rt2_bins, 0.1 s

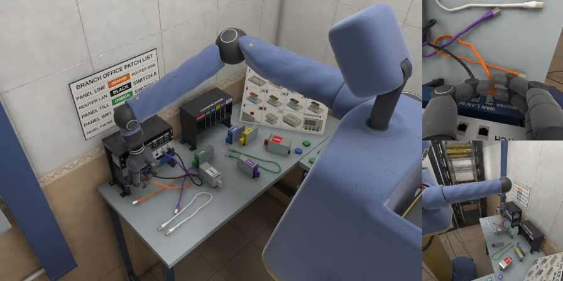R 775 136 75, -3 -9 -100, -7 99 -9, 0, tips 0 -13 159, 15 6 161, -15 12 160. Base. Camera -125 637 1205, 54 -51 -67, -69 -73 1

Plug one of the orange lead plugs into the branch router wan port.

0 128 128 128 128 128 128 255 128 126 130 128 130 129 128 130 129 128 128 128
